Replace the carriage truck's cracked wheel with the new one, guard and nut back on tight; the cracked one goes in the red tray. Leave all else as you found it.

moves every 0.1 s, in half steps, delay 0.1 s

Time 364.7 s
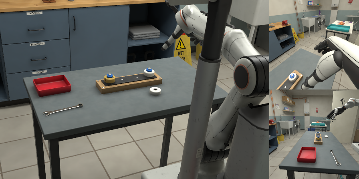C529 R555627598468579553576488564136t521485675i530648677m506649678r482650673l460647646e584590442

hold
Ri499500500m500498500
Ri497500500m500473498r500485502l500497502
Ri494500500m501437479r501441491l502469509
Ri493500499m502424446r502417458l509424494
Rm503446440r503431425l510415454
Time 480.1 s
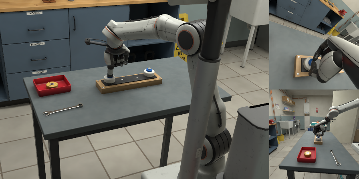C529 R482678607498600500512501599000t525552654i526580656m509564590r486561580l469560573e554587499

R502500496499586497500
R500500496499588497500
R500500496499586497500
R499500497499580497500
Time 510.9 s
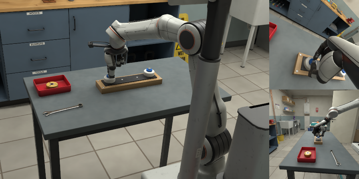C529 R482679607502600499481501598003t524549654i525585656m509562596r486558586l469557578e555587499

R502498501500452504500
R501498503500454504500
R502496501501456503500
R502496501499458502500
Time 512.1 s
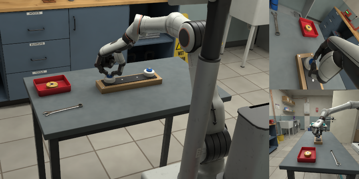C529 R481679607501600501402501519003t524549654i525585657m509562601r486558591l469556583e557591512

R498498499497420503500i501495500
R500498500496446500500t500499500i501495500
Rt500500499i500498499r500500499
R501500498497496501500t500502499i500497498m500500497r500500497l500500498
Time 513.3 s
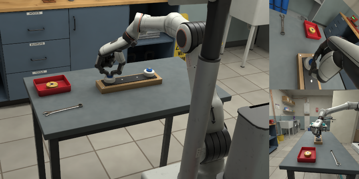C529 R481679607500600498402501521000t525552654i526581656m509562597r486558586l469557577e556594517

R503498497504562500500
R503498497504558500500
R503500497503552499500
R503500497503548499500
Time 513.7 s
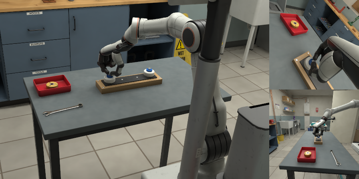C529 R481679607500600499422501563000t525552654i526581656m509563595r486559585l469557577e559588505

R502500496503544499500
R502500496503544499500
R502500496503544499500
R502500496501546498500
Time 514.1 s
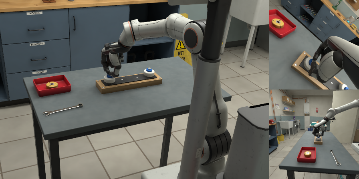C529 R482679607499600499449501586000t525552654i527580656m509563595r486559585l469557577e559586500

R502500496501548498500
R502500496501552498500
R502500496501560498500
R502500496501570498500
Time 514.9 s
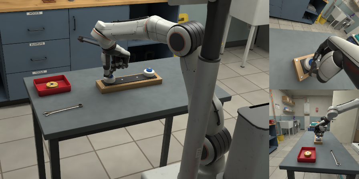C529 R482678606498600501545500590000t525552654i527580656m509563595r486559585l469557577e548590503

R499500497499584497500t501505498i500496499m500500498r500501498l501501498
R499500497499578497500t501504498l500501498
R501500498496550498500t500502499i500499499m500500499r500500499l500500499
R503500499496514498500t500499500i500501499m500500502r500499501l500499502
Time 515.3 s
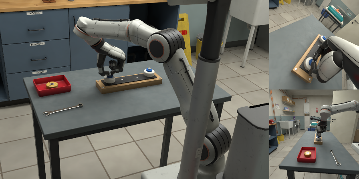C529 R481678606499600501587500549000t524552654i526580657m509563594r486559583l469558575e533601514

R504500500498472499500t500498500i500501499m500500502l500499502
R504498502500436500500t500497500i500502500r500500501
R504496500500418500500i500502500
R504496500500414500500
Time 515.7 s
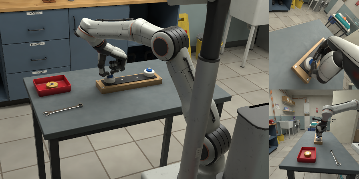C529 R482679606500600500570500572001t524549654i526582656m509563596r486558585l469557577e536598511

R503496499501412503500i499502500m500500503r500500503l501500502
R503496499500412504500m500498505r500499506l501498504
R502494501501412503500m500499507r500499506l501498504
R502494501503442503500m500499504r500500503l501499503
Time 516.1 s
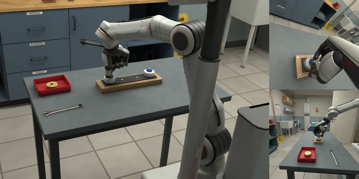C529 R482679606501600499510501600003t524548654i525584656m509561599r486558589l470556580e550589501

Rm500500503r500500502l500500502
R503496499m499501503r500500502l500500502
R503498499501500503500l500500502
Rr500500502
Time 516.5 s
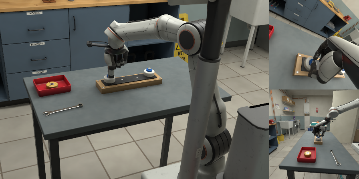C529 R482678607500600500493500600003t524548654i525584656m509561604r486557592l469555583e555587499

R503496499
Rt500502500i500499500m500500501
Rt500505500i500496500
hold
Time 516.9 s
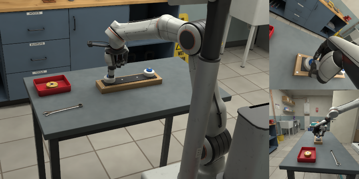C529 R482678607500600500492500600002t524549654i525584656m509561605r486557594l469555584e555587498

Rt500504500i500495500
Rt500498500i501495500
Rt500498500i501495500
Rt500501499i501499499
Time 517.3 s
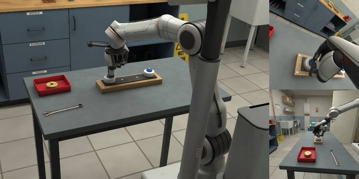C529 R482678607500600500492500600000t524551655i526580657m509561605r486557594l469555584e555587498

Rt500504498i500497497m500500498r500500498l501501499
Rt501505499i500497498m500500497r499500497l501501498
Rt501505498i500496498m500500496r499500496l500501497
Ri501495498m500500496r500500496l500500497
R501500498500512500500t501506498r500501497l500500497
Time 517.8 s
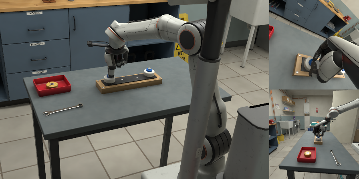C529 R482678607500600500492500600000t524552655i526580657m509562602r486557591l470556582e555587498

R502500496500528500500i501494497m500500497r500501497
R502500496500536500500t501507497i501493497l501501498
R502500496500538500500
R502500496500538500500t502508496i502492496m500501498r500500498
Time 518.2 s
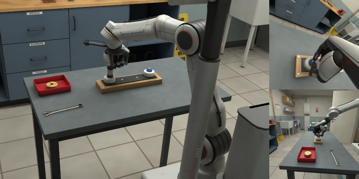C529 R482678607499600500509500600000t523552655i526580657m509562598r486558587l470556579e553588500

R502500496500538500500
R501500498499538497500t502509495i501491495m500500498r500501498l500500499
R501500498499538497500
R501500498500538500500t503511495i502489495m500500498l500501499
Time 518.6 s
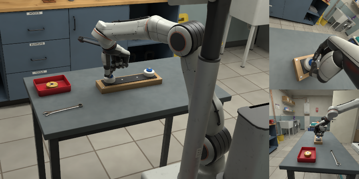C529 R482678606499600500537500593000t523552655i526580657m509563596r486558586l470557578e547590503

R502500496500538500500
R501500498498538499500t504512494i502488494r500500498l501501498
R501500498498536499500t503511495i501490495m500500499
R501500498499524497500t502505498i500496498r500500499l500499500
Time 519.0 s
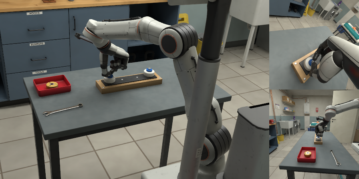C529 R482678606499600501559500581000t522552655i527580657m509563595r486559585l469558577e541594507

R501500498499510497500t501500500i501500500m500500501r500500501l500500501
Rt501499500i501501500m500500501
Rt501498500i500502500r500500501l500500501
Rt500497500i500503500
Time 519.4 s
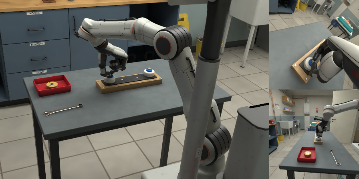C529 R482678606500600500570500571000t522551655i527580657m509562595r486559584l469558576e538596509

Rt500496500i499505500
Rr500500501
Rt501499500m500499505r500499503l501499503
Rm500499508r499501504l501498505
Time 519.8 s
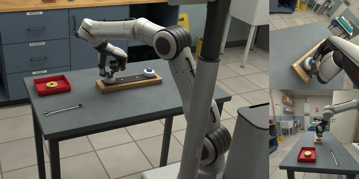C529 R482678606500600500570500571005t522547655i526585657m509563595r486559585l469558577e538597510

Rt501500500i499501500m500500508r499501505l501499505
R502486496t501498499i499502499r500500503l501499503
R502470495m500500503r500500502l500500502
R501464487t501499500r500499502l500500502
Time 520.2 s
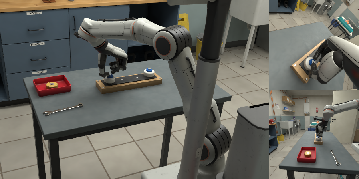C529 R482678605500600500570500571006t524547655i525587657m509562604r486559590l470556583e538596509

R501470483
R501484487r500499502
hold
R503498499r500499501
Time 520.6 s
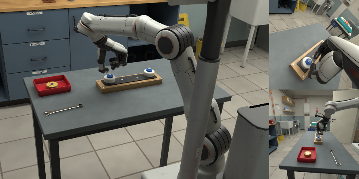C529 R481672603500600500570500571007t524546655i525588656m509561605r486558593l469556584e539595507

Rr500499501
hold
hold
R497498492501496503500
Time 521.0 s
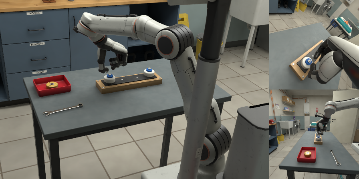C529 R482672603500600500570500571007t524546655i525588656m509561605r486557594l469556585e539595507

R488498482501488503500
R474498460501474503500
R459500443501458503500
R445500421503444503500
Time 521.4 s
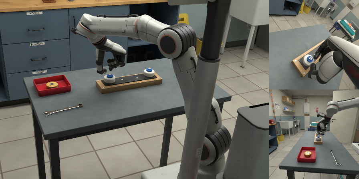C529 R478672599499600500562501578007t524546655i525588656m509561605r486557594l469556585e541593504

R433500408502434505500
R428500399501428507500
R428500399499428506500
R427500398499426508500
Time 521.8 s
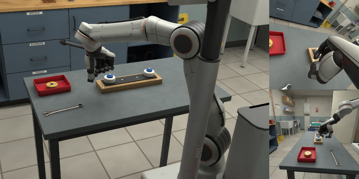C529 R464672580497600501520500598007t524546655i525588656m509561605r486557594l469556585e550586492

R427500403499428508500
R433506409497434507500
R444516423497442507500
R463536449497462507500
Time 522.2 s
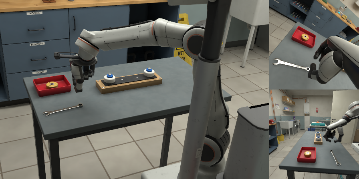C529 R448674559495600498467500594007t524546655i525588656m509561605r486557594l469556585e556584485

R483552475498480505500
R496556489
R501548498
R504534502
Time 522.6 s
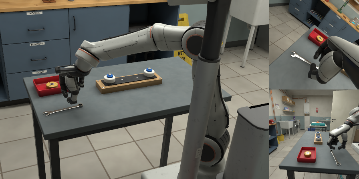C529 R442684551493600496449500586007t524546655i525588656m509561605r486557594l469556585e555584485

R504520502
R503508499
R503502499
hold
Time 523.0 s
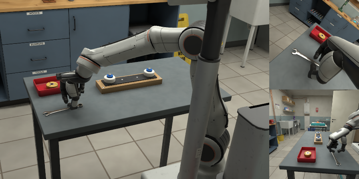C529 R442689551492600496449500586007t524546655i525588656m509561605r486557594l469556585e554585486

hold
R492506503
R481516505
R476524505
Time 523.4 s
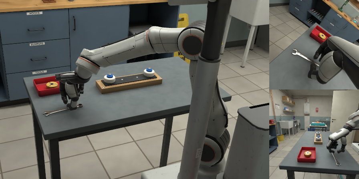C529 R440690552492600496449500586007t524546655i525588656m509561605r486557594l469556585e553585487

R481522505
R488518503
R497516501499500502500
R503508499
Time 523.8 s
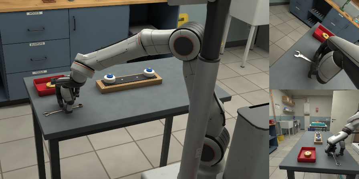C529 R436695553493600496449500586007t524546655i525588656m509561605r486557594l469556585e547587489

R503502499
hold
Rt500503500i500498501
Rt500505500i500495501
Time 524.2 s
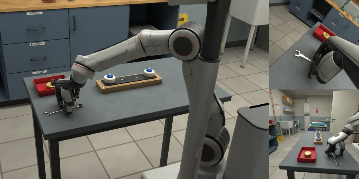C529 R436696553492600495449500586007t524546655i525588656m509561605r486557594l469556585e547587490

hold
Rt500503500i501494500
Rt500503500i501494500
Ri501494500
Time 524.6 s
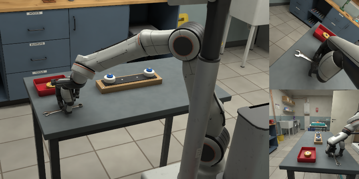C529 R436696553492600495449500586000t525551655i526582657m509561605r486557594l469556585e547587490

Rt500499499i500499499
Rt500501498i500497497m500500499r500500499l501500499
Rt500502498i500496497m500500496r500500496l501500496
Ri500497499m500499495
Rt500504499m500500495r500500496l501501496
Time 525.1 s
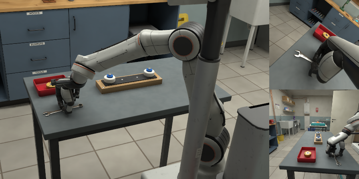C529 R436696553492600495449500586000t525551654i526579656m509561604r486557592l470556583e547587490

Rm500500495r500500496l501501496
Ri500497499m500500495r500501496
Rm500500496r500501496l500501497
R502492501
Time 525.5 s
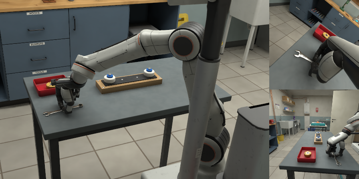C529 R436696553492600495449500586000t524551655i526579657m509561598r486557587l470557578e547587490

R502482501m500502498r500501498l500501498
R502466501t501504498i501496498r500502498
R503452499m500501497r500501497l500501498
R503438499
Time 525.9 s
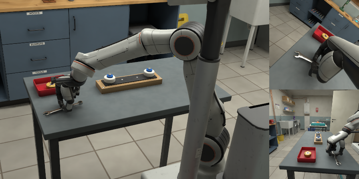C529 R436693553492600495449500586000t524551655i526579657m509563594r486558584l470558576e548587489

R503430499t500504498m500501497r499501497l500501498
R502428501
R503430503
R518440519m500500499r500502499l500500499
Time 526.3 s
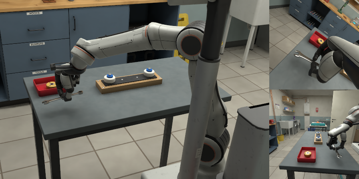C529 R436679553492600496449500586000t525552654i526579657m509564590r486559581l469559573e552585487

R537452536498498499500
R556470557
R568488573499496502500
R576500581
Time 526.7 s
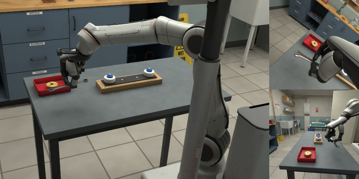C529 R443669560492600495448500586000t525552654i526579657m510564589r486561580l468559572e557584486

R577498579499498502500
R575498578499498502500
R577498579499498502500
R577498579500498500500
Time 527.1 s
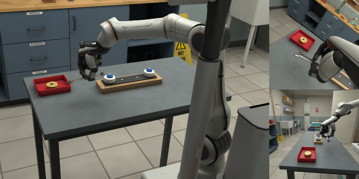C529 R459669578491599493446501584000t525552654i526579657m510564589r486561580l468559572e562583488

R577498579502498501500
R575498579502498501500
R577498579500498500500
R577498579499496502500
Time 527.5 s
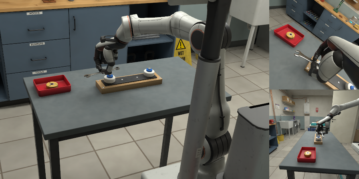C529 R475669595490599493444500583000t525552654i526579657m510564589r486561580l468559572e563584492

R577500579
R575498579503498503500
R569500572505498504500
R556510553507498503500
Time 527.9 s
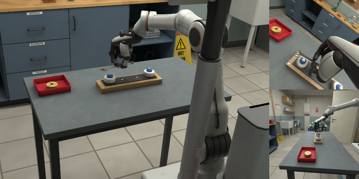C529 R491669613488599492442499581000t525552654i526579657m510564589r486561580l468559572e563586501

R538522534507500503500
R518530514507500503500
R507534503507500503500
R502530496507502505500
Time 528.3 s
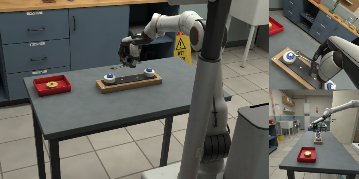C529 R499672622485599496441495581000t525552654i526579657m510564589r486561580l468559572e564587505

R500520496507502505500
R502508496
R501502498
hold
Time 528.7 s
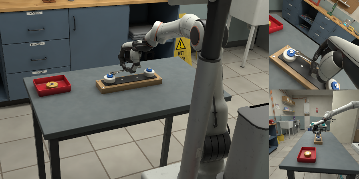C529 R499678622482598500442490580000t525552654i526579657m510564589r486561580l468559572e565587505

hold
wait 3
R502498496
hold
hold
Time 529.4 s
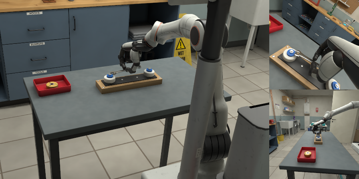C529 R499678622482598500442489580000t525552654i526579657m510564589r486561580l468559572e565587505

hold
R500498496
R498500495497500501500
R497500492
R498498495
R498496495500498500500
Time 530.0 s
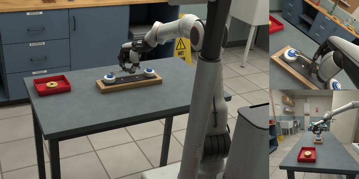C529 R499679621482598499442490581000t525552654i526579657m510564589r486561580l468559572e565587505

R495498496
R497498492500502500500
R500498489500504500500
R497496492502500501500
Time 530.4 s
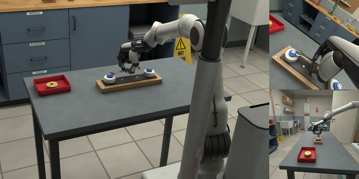C529 R498679621482598499441490580000t524552654i526579657m510564589r486561580l468559572e565587504

R493496495500496500500
R494498493500498500500t501503499i501494497
R497498488500504500500
R498496490500502500500
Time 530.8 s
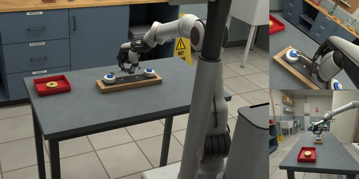C529 R498679620482598499441490580000t524552654i526579657m510564589r486561580l468559572e565587504

R493496495499496502500
R493498495
R496498494500500500500
R499496493
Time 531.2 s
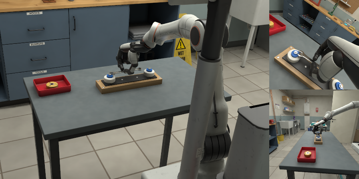C529 R497679619482598499441490580000t523551655i526579657m510564589r486561580l468559572e565587503

hold
hold
hold
R498498499500498500500
hold
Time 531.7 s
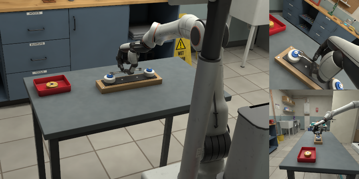C529 R497679619482598499442490581000t523551655i526579657m510564589r486561580l468559572e565586503

R503498499500500500500
R505496498500504500500
R504496500500502500500
R503496503500496500500
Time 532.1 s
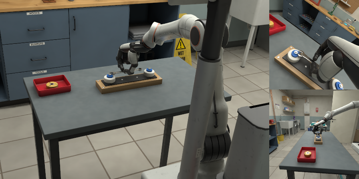C529 R497679619483598499442490581000t524551655i526579657m510564589r486561580l468559572e565586503

R505498504
R505498502500500500500
R505496502502502501500
R505496502
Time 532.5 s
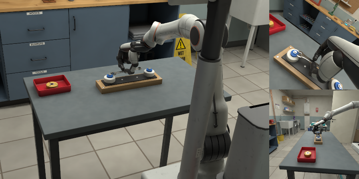C529 R497679620483598499441491580000t524551655i526578657m510564589r486561580l468559572e565587504

hold
R503496499
hold
hold
R496498498502496501500
